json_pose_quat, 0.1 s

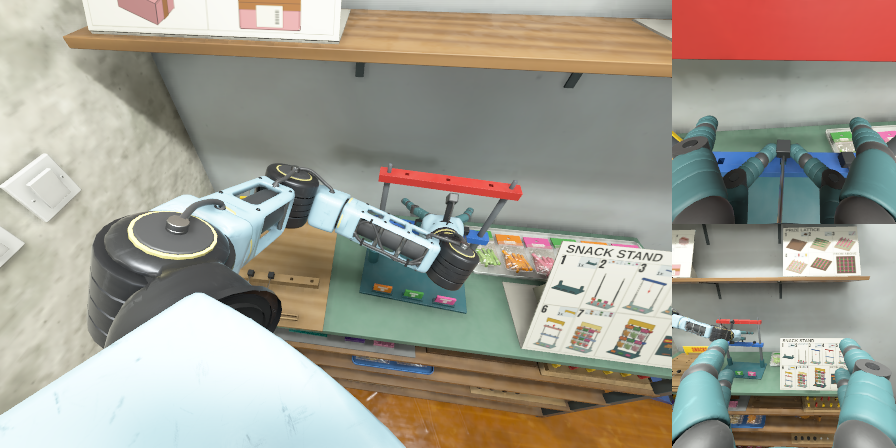R 331 -379 473, 74 67 -5, 67 -74 0, 112, tips 19 -66 131, 19 66 131, -19 66 131, -19 -66 131. L 579 229 257, 74 54 -40, 59 -81 0, 112, tips 18 75 127, 19 -75 127, -19 -14 133, -19 13 132. Base. Head 48 50. Camera 104 56 750, 43 48 -77, 74 -67 0
{"right": {"position": [0.331, -0.379, 0.473], "rotation": [0.246, -0.677, -0.260, -0.642], "gripper": 0.112, "thumb": [0.019, -0.066, 0.131], "index": [0.019, 0.066, 0.131], "middle": [-0.019, 0.066, 0.131], "ring": [-0.019, -0.066, 0.131]}, "left": {"position": [0.579, 0.229, 0.257], "rotation": [0.168, -0.797, -0.259, -0.520], "gripper": 0.112, "thumb": [0.018, 0.075, 0.127], "index": [0.019, -0.075, 0.127], "middle": [-0.019, -0.014, 0.133], "ring": [-0.019, 0.013, 0.132]}, "base": [0.000, 0.000, 0.000], "head": [0.839, 0.874]}

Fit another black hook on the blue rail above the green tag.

{"right": {"rotation": [0.246, -0.677, -0.261, -0.642]}, "left": {"position": [0.578, 0.228, 0.256], "rotation": [0.182, -0.794, -0.269, -0.514], "middle": [-0.019, 0.000, 0.128], "ring": [-0.019, 0.000, 0.127]}}
